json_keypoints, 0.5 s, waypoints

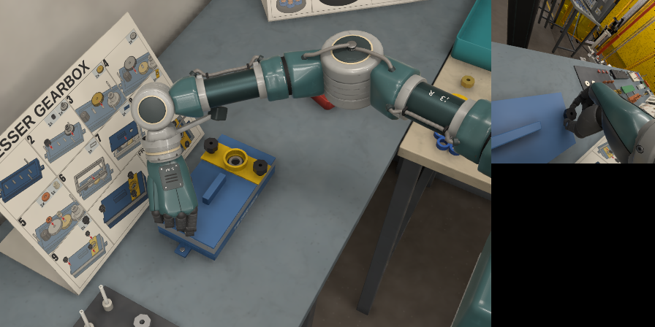R 567 7 74, 1 1 -100, -72 69 1, 11, tips 17 29 124, 16 65 125, 6 45 63, -10 42 56, -22 42 51. Base. Camera 171 486 1043, 30 -53 -79, -87 -50 0
{"arm": {"points": [566.1, 5.2, 193.9, 578.1, -3.8, 73.8, 555.6, 17.8, 74.0], "thumb": [16.5, 28.6, 124.2], "index": [15.9, 65.1, 125.2], "middle": [6.3, 44.8, 62.8], "ring": [-9.8, 42.2, 56.2], "little": [-21.7, 41.7, 51.3]}, "base": [0.0, 0.0, 0.000]}

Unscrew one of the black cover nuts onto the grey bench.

{"arm": {"points": [566.0, 7.9, 193.9, 575.5, 8.3, 73.9, 555.5, 8.7, 74.0], "thumb": [16.2, 45.1, 119.6], "index": [17.9, 49.5, 120.4], "middle": [6.3, 44.3, 63.5], "ring": [-10.0, 42.1, 56.4], "little": [-21.0, 40.8, 51.9]}}
